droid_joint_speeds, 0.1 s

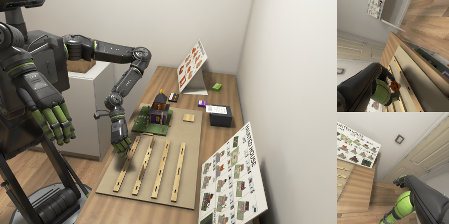R joints 102 46 -66 95 -107 97 -135, 534 -229 428, 0 0 -100, 100 0 0, 96, tips 15 -12 123, 21 106 124, 4 106 125, -13 107 122, -28 104 102. L joints 78 49 -110 123 18 -47 31, 449 122 74, 45 22 -86, -43 90 0, 17, tips 15 -24 124, 15 -68 125, 7 -43 69, -10 -41 61, -21 -40 55. Torso joints 454. Base. Camera 1039 -524 806, -45 73 -52, 83 56 7

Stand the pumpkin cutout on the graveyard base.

[0.01, -0.01, 0.00, -0.03, 0.01, 0.01, -0.02, 0.00, 0.000, 0.000, 0.000, 0.000, 0.000, 0.000, 0.000, 0.000, 0.000, 0.000, 0.000, 0.000, 0.000, 0.000, 0.000, 0.26, 0.79, -0.39, 0.39, -0.15, 0.38, -0.12, 0.97, 0.000, 0.000, 0.000, 0.000, 0.000, 0.000, 0.000, 0.000, 0.000, 0.000, 0.000, 0.000, 0.000, 0.000, 0.000, -0.008, 0.000, 0.000, 0.00]
